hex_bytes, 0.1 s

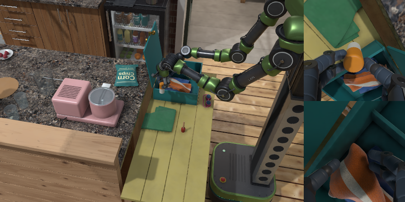R 86 1392 1615, -38 92 8, 78 28 56, 49, tips 0 -33 145, 12 32 146, -12 32 146. L 56 1258 1374, 0 100 0, -60 0 80, 24, tips 0 21 145, 12 -21 146, -12 -19 146. Base. Camera 1472, 0 72 70, 100 1 0

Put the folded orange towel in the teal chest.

8017EB7A18148197989E7800800800800800800800800800800800800800800800EDC800800800800800800800800800800800800
